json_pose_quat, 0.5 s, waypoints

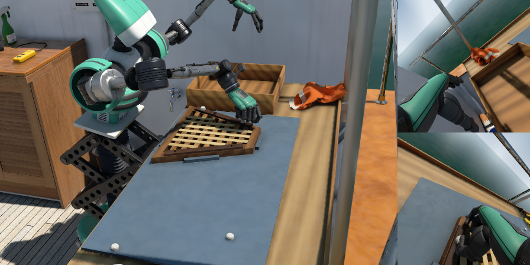R 581 -30 898, 0 1 -100, 93 -37 0, 14, tips 16 27 104, 17 68 108, 7 44 74, -10 40 66, -21 39 59. L 459 473 1102, 0 0 -100, -100 0 0, 96, tips 15 12 123, 21 -106 124, 4 -106 125, -12 -107 122, -28 -104 102. Base. Camera 923 -1483 1677, -31 82 -48, 95 32 -6
{"right": {"position": [0.581, -0.030, 0.898], "rotation": [0.002, -0.828, -0.561, -0.004], "gripper": 0.014, "thumb": [0.016, 0.027, 0.104], "index": [0.017, 0.068, 0.108], "middle": [0.007, 0.044, 0.074], "ring": [-0.010, 0.040, 0.066], "little": [-0.021, 0.039, 0.059]}, "left": {"position": [0.459, 0.473, 1.102], "rotation": [0.001, 0.707, -0.707, 0.001], "gripper": 0.096, "thumb": [0.015, 0.012, 0.123], "index": [0.021, -0.106, 0.124], "middle": [0.004, -0.106, 0.125], "ring": [-0.012, -0.107, 0.122], "little": [-0.028, -0.104, 0.102]}, "base": [0.000, 0.000, 0.000]}

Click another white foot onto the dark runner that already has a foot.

{"right": {"position": [0.581, -0.032, 0.894], "rotation": [0.001, -0.828, -0.560, -0.001], "gripper": 0.017, "thumb": [0.019, 0.024, 0.108], "middle": [0.007, 0.044, 0.073], "ring": [-0.010, 0.041, 0.065]}, "left": {"position": [0.462, 0.473, 1.101], "rotation": [0.002, 0.707, -0.707, 0.000]}}
